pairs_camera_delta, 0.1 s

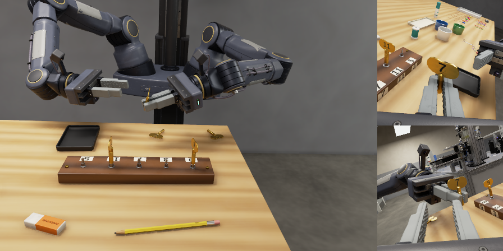R -172 -94 735, 97 8 -22, -23 59 -78, 32. L -97 -51 700, -90 34 -26, -42 -56 71, 7. Camera 356, 7 -91 -41

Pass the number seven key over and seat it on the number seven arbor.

R: position x=-16 y=+9 z=+5 rotation rx=+5.0 ry=-0.2 rz=+1.3 grip=-17 | L: position x=-1 y=+18 z=-24 rotation rx=-0.1 ry=-6.8 rz=-6.9 grip=-7
